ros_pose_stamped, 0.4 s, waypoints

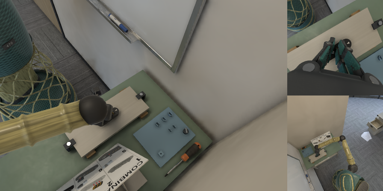R 735 -35 867, -15 35 -93, 92 40 0, 14. Base. Camera 971 -269 1595, -17 46 -87, 87 49 10
pose: {position: {x: 0.7354, y: -0.0352, z: 0.8666}, orientation: {x: -0.537, y: -0.821, z: -0.108, w: 0.161}}
gripper: {position: 0.0135}
base: {forward: 0.0000, left: 0.0000, turn_left: 0.000}

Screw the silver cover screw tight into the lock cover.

pose: {position: {x: 0.7309, y: -0.0354, z: 0.8666}, orientation: {x: -0.402, y: -0.895, z: -0.080, w: 0.175}}
